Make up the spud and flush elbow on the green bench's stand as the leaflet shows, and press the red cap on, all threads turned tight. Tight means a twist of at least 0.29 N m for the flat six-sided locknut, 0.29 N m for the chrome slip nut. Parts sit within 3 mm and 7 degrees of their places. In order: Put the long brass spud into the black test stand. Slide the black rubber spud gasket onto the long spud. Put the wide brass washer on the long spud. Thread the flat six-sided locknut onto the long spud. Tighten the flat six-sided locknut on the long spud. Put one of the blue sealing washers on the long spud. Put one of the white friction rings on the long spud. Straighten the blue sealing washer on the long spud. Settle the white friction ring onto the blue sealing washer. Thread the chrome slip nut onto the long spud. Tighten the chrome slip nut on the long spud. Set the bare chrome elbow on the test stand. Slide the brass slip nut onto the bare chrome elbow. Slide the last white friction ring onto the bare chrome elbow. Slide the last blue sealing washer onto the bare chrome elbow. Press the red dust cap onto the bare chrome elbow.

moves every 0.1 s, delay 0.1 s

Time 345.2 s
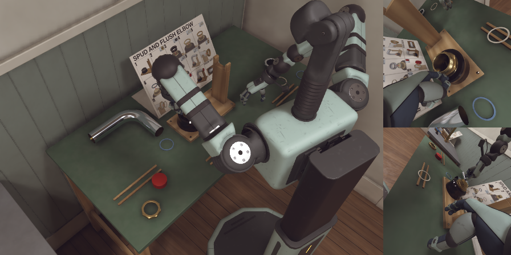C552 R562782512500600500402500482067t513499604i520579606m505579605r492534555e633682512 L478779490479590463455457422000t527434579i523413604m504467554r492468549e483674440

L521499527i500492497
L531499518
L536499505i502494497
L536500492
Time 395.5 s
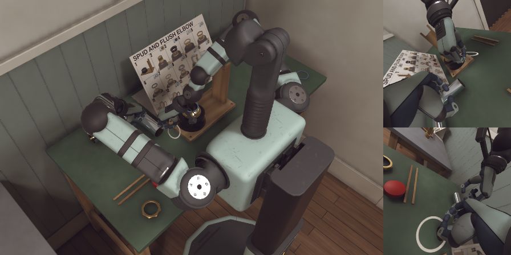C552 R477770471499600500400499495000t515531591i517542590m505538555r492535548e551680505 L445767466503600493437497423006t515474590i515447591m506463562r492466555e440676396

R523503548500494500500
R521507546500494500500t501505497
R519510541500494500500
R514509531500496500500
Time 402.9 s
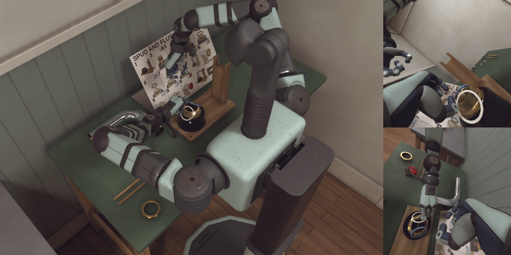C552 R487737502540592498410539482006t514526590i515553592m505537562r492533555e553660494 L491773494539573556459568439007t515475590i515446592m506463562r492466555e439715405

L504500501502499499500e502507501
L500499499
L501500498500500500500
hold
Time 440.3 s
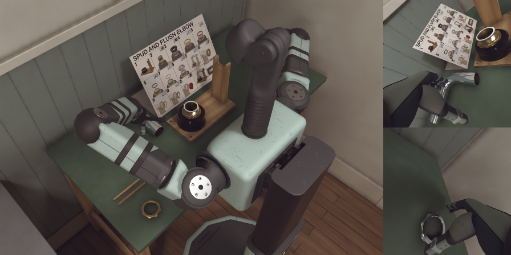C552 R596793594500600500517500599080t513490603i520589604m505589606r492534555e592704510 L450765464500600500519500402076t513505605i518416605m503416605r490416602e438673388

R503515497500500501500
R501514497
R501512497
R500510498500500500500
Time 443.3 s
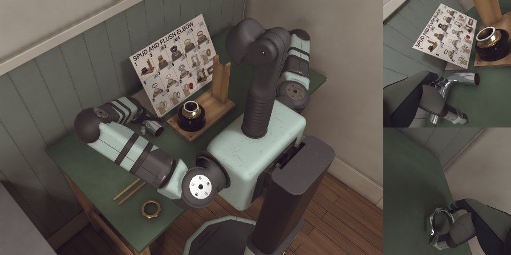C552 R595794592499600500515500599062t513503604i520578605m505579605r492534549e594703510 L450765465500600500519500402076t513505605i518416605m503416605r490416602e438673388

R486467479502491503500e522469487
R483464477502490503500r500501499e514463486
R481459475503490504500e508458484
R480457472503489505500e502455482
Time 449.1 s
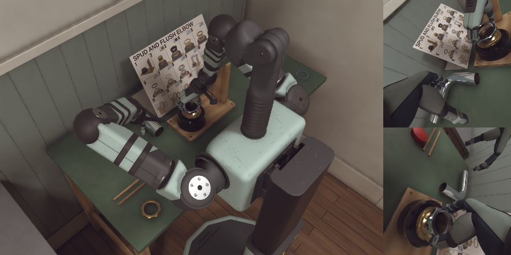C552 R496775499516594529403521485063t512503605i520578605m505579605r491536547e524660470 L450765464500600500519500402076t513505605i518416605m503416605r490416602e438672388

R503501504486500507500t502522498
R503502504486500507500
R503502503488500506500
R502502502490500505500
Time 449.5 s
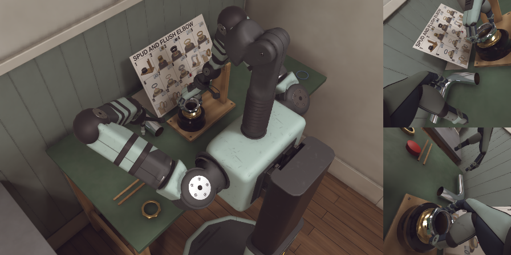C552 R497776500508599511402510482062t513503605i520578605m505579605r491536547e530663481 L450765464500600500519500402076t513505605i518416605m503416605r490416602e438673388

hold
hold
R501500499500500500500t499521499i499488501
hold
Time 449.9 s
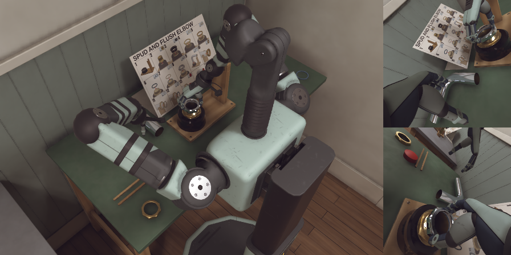C552 R497776500503600502402503482062t514503605i520579605m505579605r491536547e534665487 L450765464500600500519500402076t513505605i518416605m503416605r490416602e438673388

R501500500500503500500
R501500500500519499500
R500500500500537499500
R501500500501546499500
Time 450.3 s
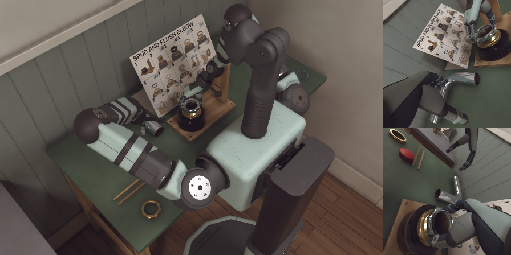C552 R497776500503600501400503501063t513503605i520578605m506579605r491536547e533663484 L450765464500600500519500402076t513505605i518416605m503416605r490416602e438673388

R501501500501547499500
R501501500501545499500e480494470
R502501500500543499500e489498482
R502500500500528500500e494501492
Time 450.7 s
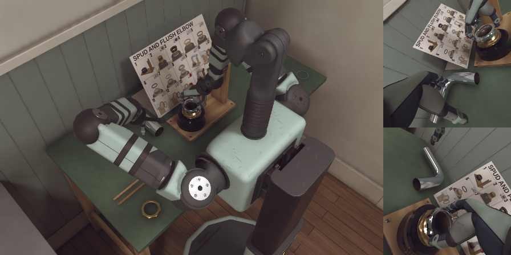C552 R497776500503600500418503557063t513503605i520578605m506579605r491536547e527660475 L450765464500600500519500402076t513505605i518416605m503416605r490416602e438673388

hold
R502500501500502499500
hold
R502500500
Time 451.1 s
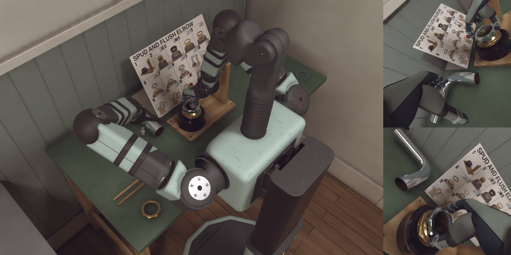C552 R496776500502600499435502576063t513503605i520578605m506579605r491536547e525660472 L450765464500600500519500402076t513505605i518416605m503416605r490416602e438673388

Rt499517499i499491501m500492500
Rt500507500i500497500m500497500
Rt500499500i500501500m500501500
hold
Rt500499500
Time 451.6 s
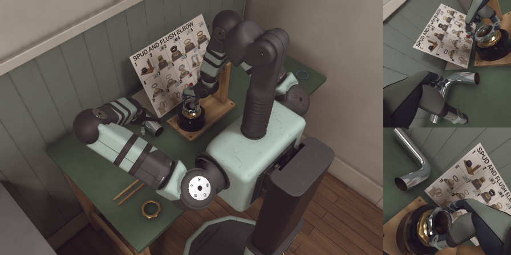C552 R497776500503600499435502576065t514502605i520579605m506580605r491536547e525660472 L450765464500600500519500402076t513505605i518416605m503416605r490416602e438673388

Ri500501500m500501500
R501500499t500498500i500502500m500503500
Rt499493500i500504500m500506500r500499502
Rt499492499i500505500m499506500r500499504
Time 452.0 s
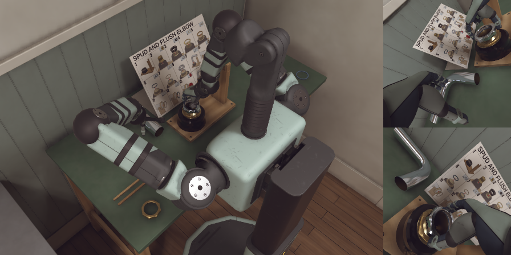C552 R497776500503600499435503576070t514499605i520581605m506582605r491536547e525660472 L450765464500600500519500402076t513505605i518416605m503416605r490416602e438673388

Rr500499504
Ri500502499r501499505
Ri500501500r501499504
Rt500499500r500499504
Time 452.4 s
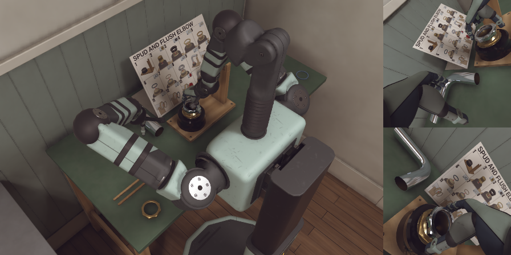C552 R497777500503600499435503576080t513492604i520586605m505587605r492535553e525660472 L450765464500600500519500402076t513505605i518416605m503416605r490416602e438673388

hold
hold
Rr500500501
R501498500
R501493499
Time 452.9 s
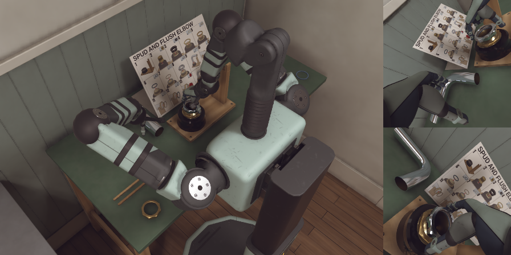C552 R497776500503600499435503576080t513492604i520587605m505587605r491534555e525660472 L450765464500600500519500402076t513505605i518416605m503416605r490416602e438673388

R501486499
R501482499
R501483499
R501490500
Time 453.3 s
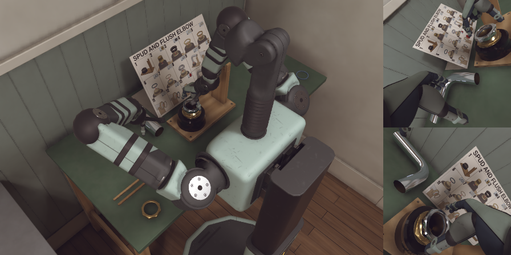C552 R497771500503600499435503576080t513492604i520587605m505587605r491534556e528656470 L450765464500600500519500402076t513505605i518416605m503416605r490416602e438673388

R501497500
hold
R500499500
hold
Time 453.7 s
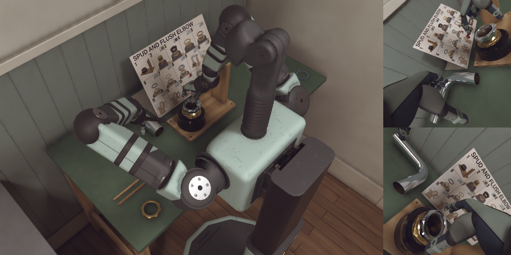C552 R497769500503600499435503576080t513492604i520587605m505587605r491534556e529654469 L450765464500600500519500402076t513505605i518416605m503416605r490416602e438673388

hold
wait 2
Rt503502501i500502499
Rt523515502i500510496m500506500r500499504
Rt545540493i501524486m500519497r499503523
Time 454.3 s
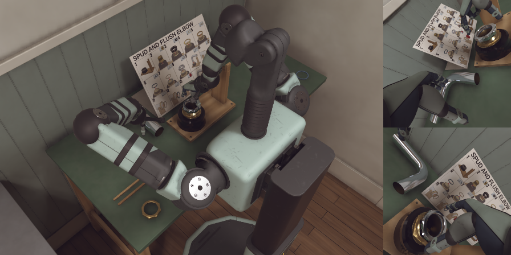C552 R497769500503600499435503576080t519495605i520588605m505589605r491534557e529654469 L450765464500600500519500402076t513505605i518416605m503416605r490416602e438673388

Rt546563476i502529481m499533487r497535544
Rt520573462i502523481m499531484r495579528
Rt493559465m499517489r495582502
Rt483534479m499508493r496553482
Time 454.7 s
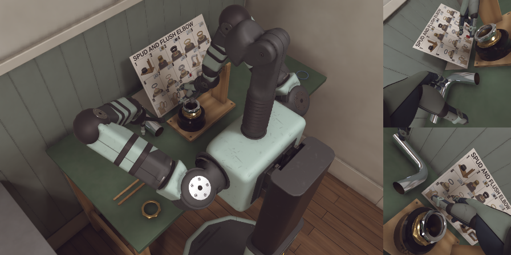C552 R497769500503600499435503576044t565562578i522616587m504622592r488587602e529654469 L450765464500600500519500402076t513505605i518416605m503416605r490416602e438673388

Rt486515491i500502497m499504496r499511493
Rt493502501i501496504m500487509r500495504
Rt493493509i502487510m500438516r502462516
Rt488486514i503484511m501411486r505425497
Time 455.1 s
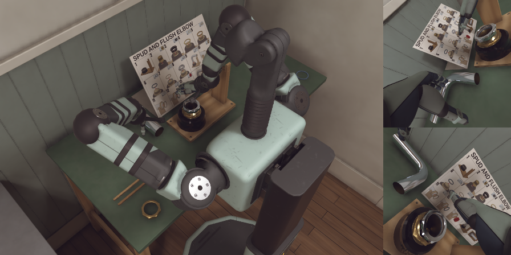C552 R497769500503600499435503576012t547583568i523611591m504605602r486605595e529654469 L450765464500600500519500402076t513505605i518416605m503416605r490416602e438673388

Rt482485512i502485509m501429455r505426463
Rt484488507i501490505m501468454r503456450
Rt490494502i500496501m500495477r501488466
Rt497497500i500498500r501499488
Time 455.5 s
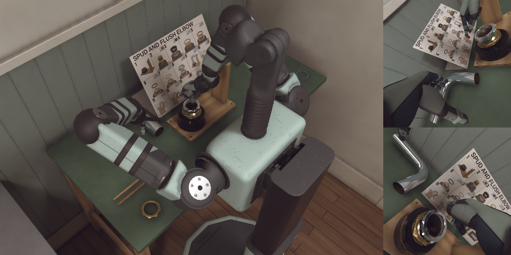C552 R497769500503600499435503576000t528568579i524592603m505533558r492531555e529654469 L450765464500600500519500402076t513505605i518416605m503416605r490416602e438673388

Rt499498500i500501499m500500495r500500495
R501499500500497499500r500501496
R500499503499491497500
R500500506498485495500
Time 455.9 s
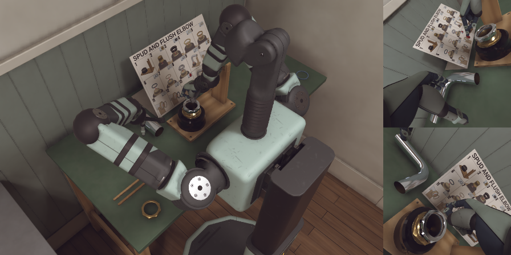C552 R497769500505600499432504573000t527566579i524590604m505533554r492531550e530654469 L450765464500600500519500402076t513505605i518416605m503416605r490416602e438673388

R500501508497478493500
R499500509497473491500
R499499510497472491500
R498499509497472491500
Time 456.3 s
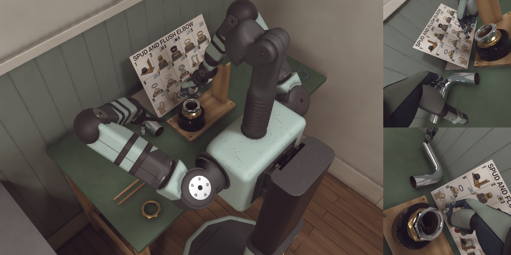C552 R497769504517599499413516546000t527566579i524590604m505533554r492532549e535654476 L450765464500600500519500402076t513505605i518416605m503416605r490416602e438673388

R498500508497472491500
R499500509497472491500
R499500509497472490500
R499500509497472490500
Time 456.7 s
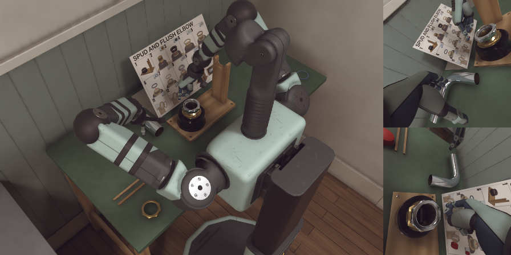C552 R496769509530595504405530506000t527566579i524590604m505533554r492532549e536657481 L450765464500600500519500402076t513505605i518416605m503416605r490416602e438673388

R499500508497472491500
R501502508497477493500
R504507507499486495500
R512508507500494498500
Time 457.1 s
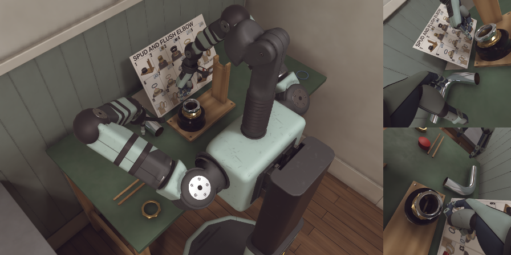C552 R496770513539591513414541471000t527566579i524590604m505533554r492532549e532663483 L450765464500600500519500402076t513505605i518416605m503416605r490416602e438673388

R524504509
R532500507500500500500
R535499497i501502499
R532500485i502502499
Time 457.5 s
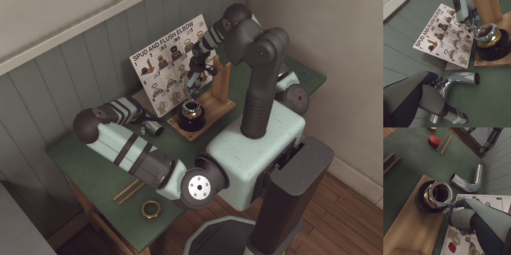C552 R506772517540591515415542468000t527566579i522591604m505533554r492532549e534663485 L450765464500600500519500402076t513505605i518416605m503416605r490416602e438673388

R524499475i503503498
R512498469i503504497
R500499467i504505496
R489499469
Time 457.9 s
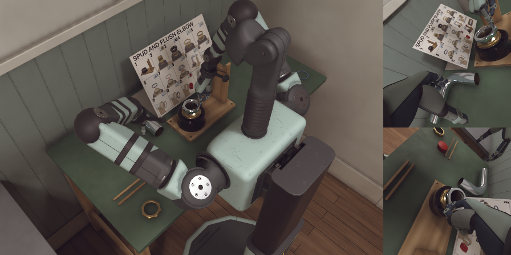C552 R515772505540590515415543468000t527566580i523585606m505533554r492532549e536657481 L451765464500600500519500402076t513505605i518416605m503416605r490416602e438673388

R478499475i503507495
R470500486i501507495
R468501498i500506495
R470500510i499506496
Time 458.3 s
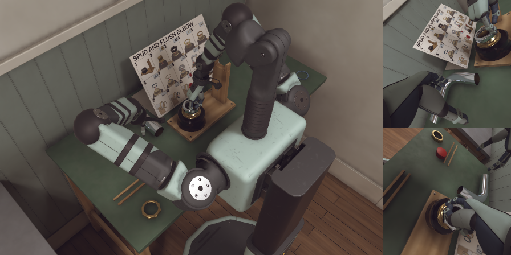C552 R506772498540590515416543467000t527566580i528590601m505533554r492532549e532657477 L450765464500600500519500402076t513505605i518416605m503416605r490416602e438673388

R477500521i498505497
R488500527i497503500
R500500529i497500502
R511500527i498498503
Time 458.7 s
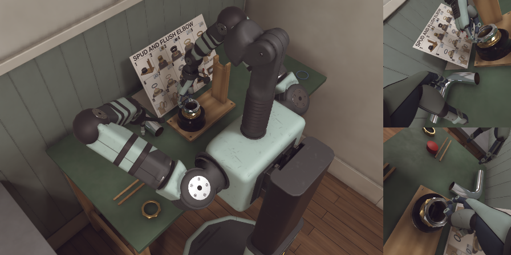C552 R497772508540591514415542468000t527566580i526598597m505533554r492532549e529662480 L450765464500600500519500402076t513505605i518416605m503416605r490416602e438673388

R521500521
R528500511i499496503
R532499500i501495503
R527499492i502495503
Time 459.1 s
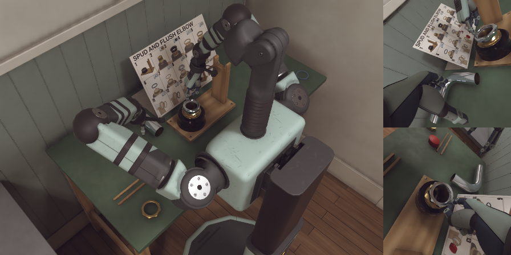C552 R506772516539591515415542469000t527566580i521597599m505533554r492532549e533663485 L450765464500600500519500402076t513505605i518416605m503416605r490416602e438672388

R515500492i504496503
Ri505496502
Ri503497501
R499499497i504500500
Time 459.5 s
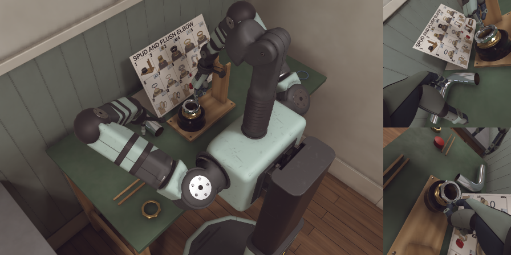C552 R512773515540591515415542469000t527566580i523588604m505533554r492532549e536661485 L450765464500600500519500402076t513505605i518416605m503416605r490416602e438673388

R503499492
R510499481
R510499471i504505498
R501499466
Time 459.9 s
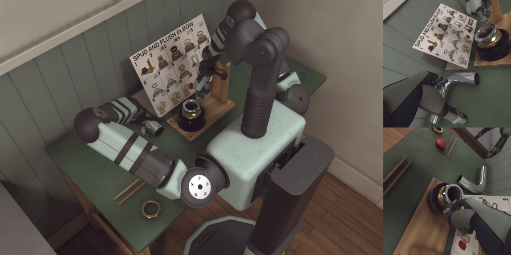C552 R515773509540591515415542468000t527566580i524586605m505533554r492532549e536659482 L451765465500600500518500402076t513505605i518416605m503416605r490416602e438673388

R489499468i502507497
R478499475i502508497
R471500486i501507497
R468500499i500504498
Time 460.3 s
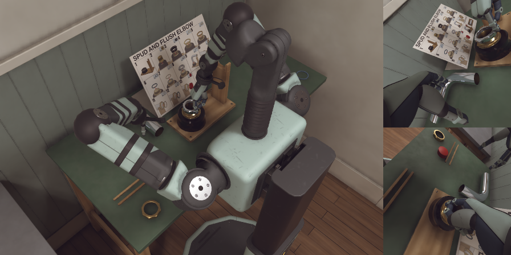C552 R507773498540590515416543468000t527566580i529591602m505533554r492532549e531658477 L450765464500600500519500402076t513505605i518416605m503416605r490416602e438673388

R471500510i498504498
R479500520i497502499
R489500527i496500500
R500500529i497500500
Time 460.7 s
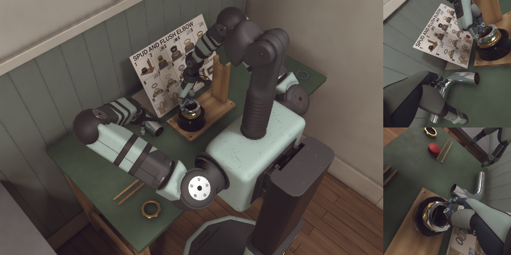C552 R497773506540591514415542468000t527566580i527596600m505533554r492532549e529663480 L450765464500600500519500402076t513505605i518416605m503416605r490416602e438673388

R512500527i496500500
R522500522
R528500512
R532500500i500496502
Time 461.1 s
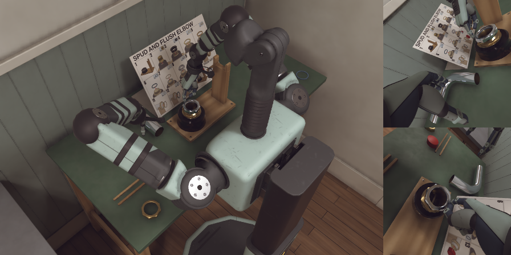C552 R503773515539591514415542468000t527566580i522599598m505533554r492532549e532664484 L450765464500600500519500402076t513505605i518416605m503416605r490416602e438673388

R531499487i501495503
R525499475i504495503
R513499468i505496502
R500499465i505499500
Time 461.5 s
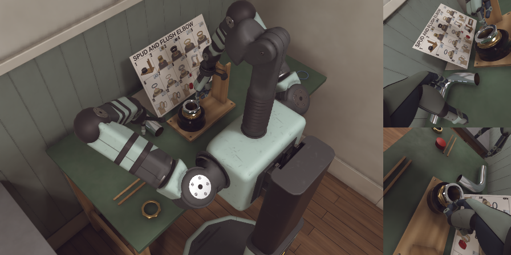C552 R515773511540591515415542469000t527566580i519589603m505533554r492532549e536660484 L451765465500600500518500402076t513505605i518416605m503416605r490416602e438672388

R488500468i505502499
R477500475i504506498
R470500485
R467500496i501508498
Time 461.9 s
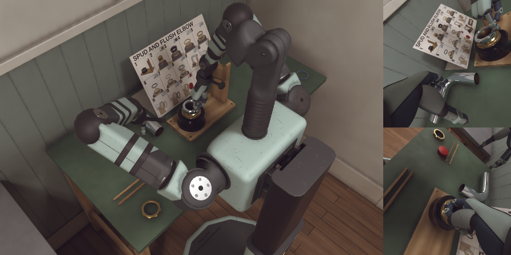C552 R508773498540590515416543468000t527566580i527587604m505533554r492532549e531658477 L450765464500600500519500402076t513505605i518416605m503416605r490416602e438673388

R468500506i498506498
R472500514i497505498
R482496513500500501500i496503499
R493487506499499501500i498500500
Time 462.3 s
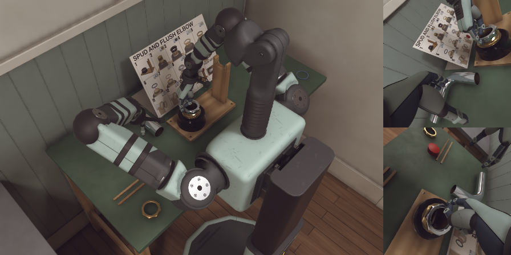C552 R496773503540591514415542468000t527566580i525594601m505533554r492532549e527662478 L450766464500600500519500402076t513505605i518416605m503416605r490416602e438673388

R500484499497494505500
R504491495492484512500i500498501
R505500494488476517500
R506505496486473519500
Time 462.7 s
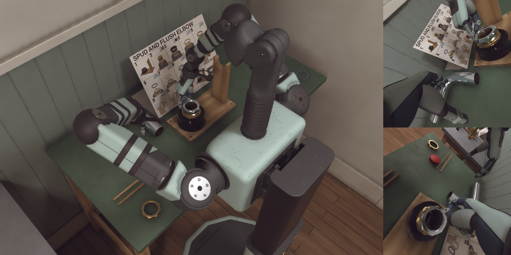C552 R496769502523597511420525446000t527566580i524593602m505533554r492532549e534662484 L450765464500600500519501402076t513505605i518416605m503416605r490416602e438673388

R505505497487476518500
R504504497490482514500
R503502497495489508500
hold
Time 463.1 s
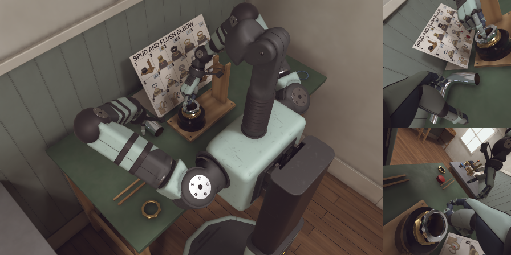C552 R497771501501600500436501423000t527566580i524593602m505533554r492532549e541669495 L450765465500600500519500402076t513505605i518416605m503416605r490416602e438673388

hold
hold
hold
hold
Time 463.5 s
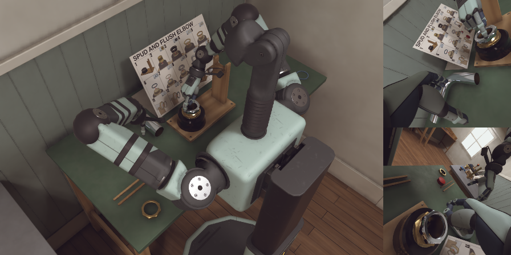C552 R497771500500600500436500423000t527566580i524593602m505533554r492532549e541670495 L450765464500600500519500402076t513505605i518416605m503416605r490416602e438673388

hold
Rt500495505i499499500m500500503
Rt498477520i498498501m500500517r500500501
Rt493453526i497498502m500519543r500501503
Rt489435519i497498502m500545547r500502505
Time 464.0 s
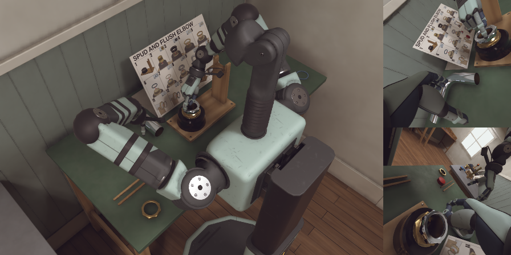C552 R497771500500600500436500423000t527560586i524592602m505532559r492532549e541670495 L450765464500600500519500402076t513505605i518416605m503416605r490416602e438673388

Rt488448507m501554532r500502505
Rt491467498i498498501m501540510
Rt495484497m501519500
hold
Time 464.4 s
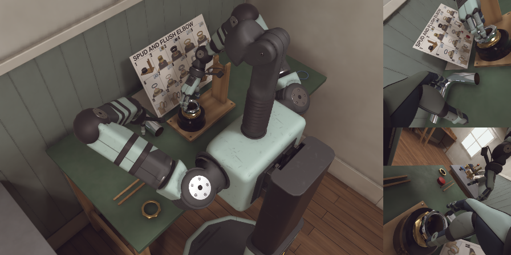C552 R497771501500600500436500423080t514495605i520590604m505586606r492534555e541669495 L450765464500600500519500402076t513505605i518416605m503416605r490416602e438673388

R500499499500499500500t499499500i500498501m500500499
R500500499499494500500
R501500499499486501500
R501500499500477501500
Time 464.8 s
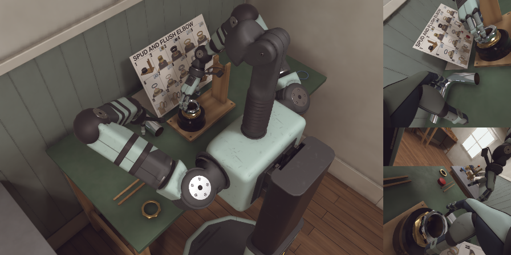C552 R496771500500600499441500419080t513491604i520588605m505587605r492534555e540671495 L450765464500600500519500402076t513505605i518416605m503416605r490416602e438673388

R501500499500469500500
R500499499500464500500
R501499499500463501500
R501500498500462501500
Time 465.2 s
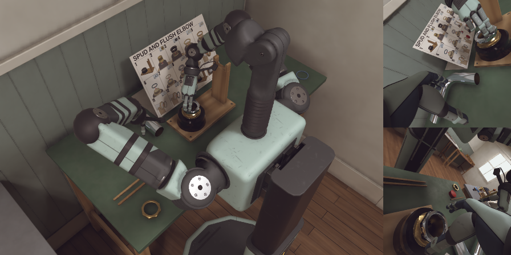C552 R497771501500600500478500402080t513492604i520587605m505587605r492534555e535676495 L450765464500600500519500402076t513505605i518416605m503416605r490416602e438673388

R501500499500461500500
R501500499500463500500
R501500499500467501500
R502500498500474500500
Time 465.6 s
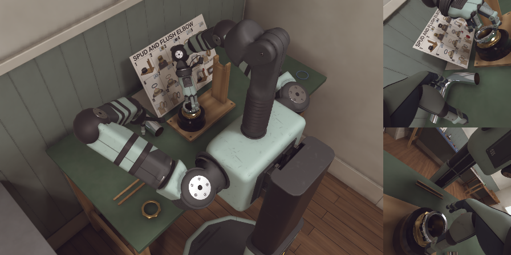C552 R496772501500600500540500409080t513492604i520587605m505587605r492534555e524684489 L450765464500600500519500402076t513505605i518416605m503416605r490416602e438673388

R502499498500483500500
R501499499500491500500
hold
hold
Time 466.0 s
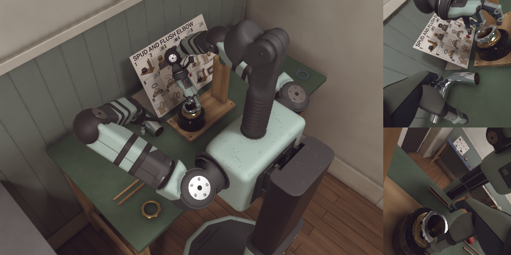C552 R496772500500600499560500420080t513492604i520587605m505587605r492534555e521685487 L450765464500600500519500402076t513505605i518416605m503416605r490416602e438672388

hold
hold
R502507500
R502514500501501500500
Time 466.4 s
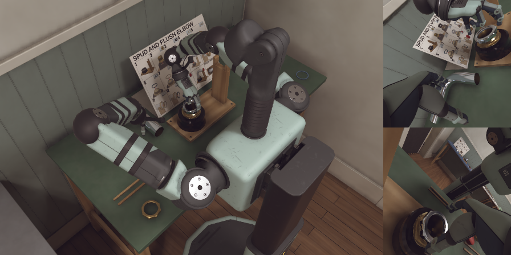C552 R497773501500600499560500420080t513492604i520587605m505587605r492534555e521686487 L450765464500600500519500402076t513505605i518416605m503416605r490416602e438672388

R502516500
R502514500
R501508499
hold
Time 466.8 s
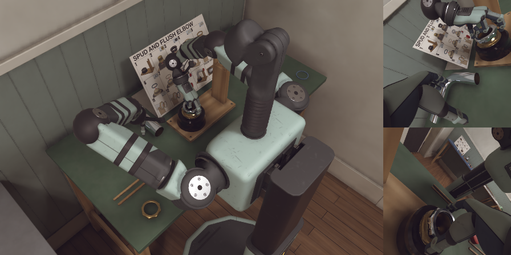C552 R497779501500600500560500420080t513492604i520587605m505587605r492534555e519690487 L450765464500600500519500402076t513505605i518416605m503416605r490416602e438673388

hold
hold
Rt500505500i500496500m500496500
Rt500507500i500495500m500494500
Rt500506500i500495500
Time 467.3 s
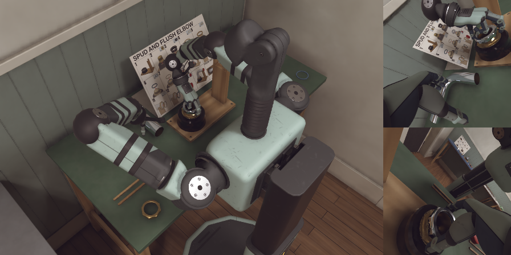C552 R497779501500600500560500420077t513495604i520584605m505585605r492534555e519690487 L450765464500600500519500402076t513505605i518416605m503416605r490416602e438673388

Rt500505500i500495500m500494500
Rt500506500i500494500m500495500
Rt500506500i500495500m500495500
Rt500502500i500499500m500499500
Rt500514501i500494501m500494500r500500499
Rt501526498i499488501m500488499r500500497
